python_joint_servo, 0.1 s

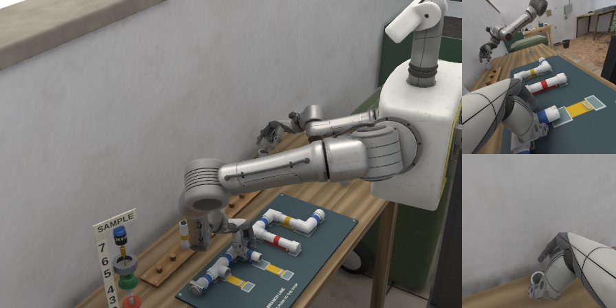R joints 9 48 -28 82 25 -19 87, 669 -459 68, 43 56 -71, 79 -61 0, 33, tips 13 17 134, 16 85 135, 7 47 80, -11 44 71. L joints 72 37 -126 79 -11 35 81, 474 89 33, -34 4 -94, 10 99 0, 12, tips 15 -30 134, 16 -68 135, 7 -48 70, -11 -46 63. Torso joints 922. Base. Camera -135 1336 1245, 40 -75 -52, -89 -45 -4
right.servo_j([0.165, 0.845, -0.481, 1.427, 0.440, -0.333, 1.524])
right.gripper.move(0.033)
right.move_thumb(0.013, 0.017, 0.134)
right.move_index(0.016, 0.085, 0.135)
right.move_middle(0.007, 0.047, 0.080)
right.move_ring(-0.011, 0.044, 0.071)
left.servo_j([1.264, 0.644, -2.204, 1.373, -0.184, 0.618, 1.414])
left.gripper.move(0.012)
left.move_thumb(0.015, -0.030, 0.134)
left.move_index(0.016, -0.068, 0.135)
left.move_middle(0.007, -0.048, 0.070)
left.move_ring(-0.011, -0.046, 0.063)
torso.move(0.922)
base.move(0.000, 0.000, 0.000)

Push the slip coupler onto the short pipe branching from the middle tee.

right.servo_j([0.174, 0.802, -0.491, 1.348, 0.437, -0.282, 1.493])
right.gripper.move(0.027)
right.move_thumb(0.014, 0.021, 0.134)
right.move_index(0.016, 0.080, 0.135)
left.gripper.move(0.000)
left.move_thumb(0.016, -0.036, 0.133)
left.move_index(0.017, -0.062, 0.134)
left.move_middle(0.007, -0.048, 0.071)
left.move_ring(-0.011, -0.045, 0.063)
